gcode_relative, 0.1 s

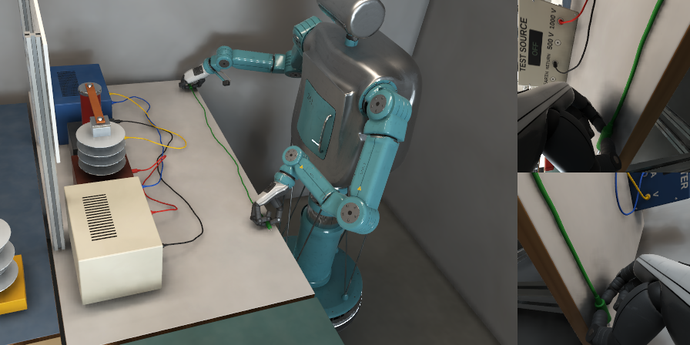R 338 -643 1, -1 -53 -85, 100 -2 0, 3, tips 18 33 106, 19 59 107, 6 43 73. L 356 204 0, 1 53 -85, -100 2 0, 2, tips 18 -33 107, 19 -58 108, 6 -43 74. Base. Camera 1000 1283 1158, -38 -70 -61, -91 39 13

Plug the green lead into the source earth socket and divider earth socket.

T1 G91 G1 X0.4 Y0.9 Z7.7 A-0.1 B0.0 C0.2 S0.0
T2 G91 G1 X-0.1 Y0.0 Z4.3 A0.0 B-0.1 C-0.2 S0.0
